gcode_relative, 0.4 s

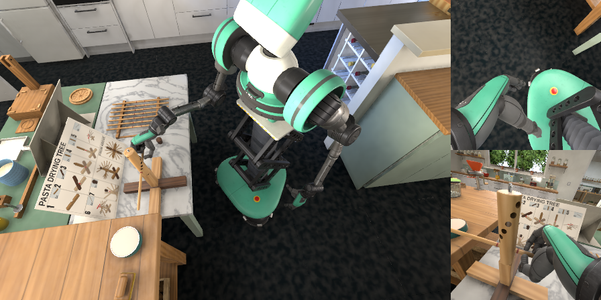R 568 -148 958, 43 34 -84, 85 -48 24, 3, tips 17 32 107, 19 56 109, 6 44 69, -10 41 61, -21 40 55. L -1 282 519, -5 -69 -72, -48 -62 62, 96, tips 15 12 123, 21 -106 124, 4 -106 125, -13 -107 122, -28 -104 102. Base. Camera 517 429 1718, -29 -44 -85, -81 59 -3

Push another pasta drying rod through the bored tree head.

T1 G91 G1 X0.0 Y0.0 Z0.0 A0.0 B0.0 C0.0 S11.5
T1 M100 (thumb) -0.5 -2.9 -1.5
T1 M100 (index) -1.0 8.6 -1.2
T1 M100 (middle) 0.1 0.0 3.8
T1 M100 (ring) 0.2 -0.3 2.7
T1 M100 (little) -0.4 -2.0 3.3
